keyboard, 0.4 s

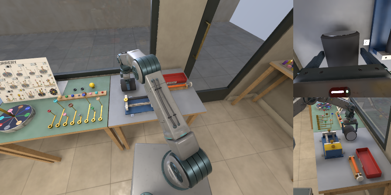R -150 625 641, 0 100 0, 17 0 -99, 110. Base. Camera 695, 0 79 62, 100 0 0

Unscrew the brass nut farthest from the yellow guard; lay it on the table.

> d1 r63 s27 e4
